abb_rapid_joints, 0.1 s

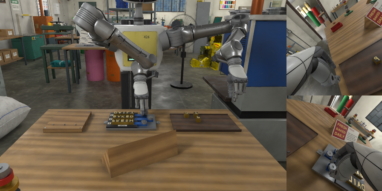R joints 105 32 -109 117 -125 71 -53, 512 -33 40, 1 1 -100, 99 -13 1, 18, tips 16 34 134, 26 67 135, 7 69 134, -11 43 67. L joints 81 91 -98 126 51 -43 68, 604 373 131, 0 -1 -100, -100 9 0, 14, tips 15 -29 134, 16 -73 136, 7 -47 80, -11 -43 71. Torso joints 654. Base. Camera 1478 -185 478, -93 14 -34, 15 99 0
T_ROB_R: MoveAbsJ [105.0,32.1,-109.0,117.3,-125.1,71.0,-53.0], vmax, fine, tool0;
T_ROB_R: g_MoveTo 17.7;
T_ROB_R: Set_thumb [15.9,34.1,133.6];
T_ROB_R: Set_index [26.0,67.4,135.4];
T_ROB_R: Set_middle [7.0,68.6,134.4];
T_ROB_R: Set_ring [-10.7,43.4,67.0];
T_ROB_L: MoveAbsJ [81.1,91.1,-97.8,125.8,51.1,-42.9,68.1], vmax, fine, tool0;
T_ROB_L: g_MoveTo 14.1;
T_ROB_L: Set_thumb [15.1,-29.4,134.2];
T_ROB_L: Set_index [16.2,-72.6,135.9];
T_ROB_L: Set_middle [7.0,-46.6,80.1];
T_ROB_L: Set_ring [-10.5,-43.5,71.4];
Set_torso [654.1];
Set_base [0.0,0.0,0.0];

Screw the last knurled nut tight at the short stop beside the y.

T_ROB_R: MoveAbsJ [102.4,26.1,-105.2,107.2,-110.2,85.7,-37.2], vmax, fine, tool0;
T_ROB_R: g_MoveTo 2.5;
T_ROB_R: Set_thumb [16.9,50.5,128.8];
T_ROB_R: Set_index [24.2,58.2,132.6];
T_ROB_R: Set_middle [6.0,62.0,132.8];
T_ROB_R: Set_ring [-10.7,43.9,64.0];
T_ROB_L: MoveAbsJ [81.2,91.1,-97.8,125.9,51.1,-43.1,68.2], vmax, fine, tool0;
T_ROB_L: Set_thumb [14.9,-29.5,134.2];
T_ROB_L: Set_index [16.0,-72.4,135.9];
T_ROB_L: Set_middle [6.9,-46.6,80.2];
T_ROB_L: Set_ring [-10.5,-43.5,71.5];
Set_base [-0.1,-0.1,0.0];
